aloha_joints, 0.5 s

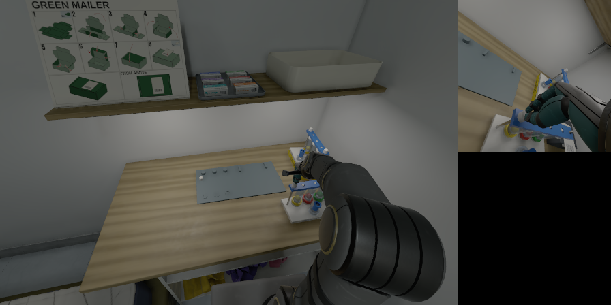R joints 10 1 -15 121 8 21 -11, 453 -158 184, 0 -1 -100, 94 -34 0, 0, tips 13 33 104, 18 44 106, 3 42 106. Torso joints 528. Base. Camera 24 150 711, 76 -8 -64, -10 -99 0
[0.167, 0.017, -0.264, 2.120, 0.132, 0.364, -0.188, 0.00, 0.013, 0.033, 0.104, 0.018, 0.044, 0.106, 0.003, 0.042, 0.106, 0.528, 0.000, 0.000, 0.000]

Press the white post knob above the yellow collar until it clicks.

[0.170, 0.034, -0.263, 2.132, 0.155, 0.338, -0.211, 0.00, 0.014, 0.043, 0.101, 0.017, 0.035, 0.103, 0.003, 0.038, 0.103, 0.528, 0.000, 0.000, 0.000]
